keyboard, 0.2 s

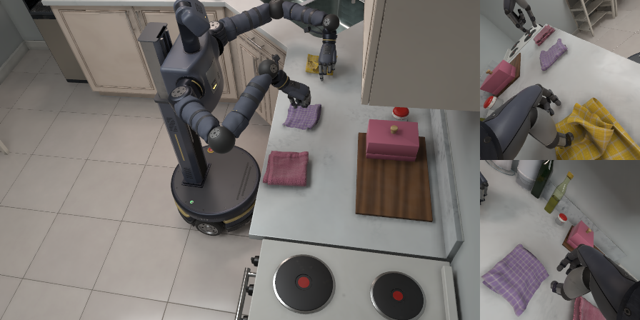R 109 1158 1215, 5 100 -1, 99 -5 -13, 12, tips 15 28 125, 15 66 126, 7 44 74, -10 40 66, -22 39 60. L 239 1271 1531, 0 100 1, 25 -1 97, 42, tips 15 -5 124, 15 -82 125, 6 -43 74, -10 -40 66, -22 -39 59. Base. Camera 2196, -9 77 64, 99 11 0

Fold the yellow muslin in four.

R> x1 L> w2 x5 thumb 0 -2 0 index 0 -2 0
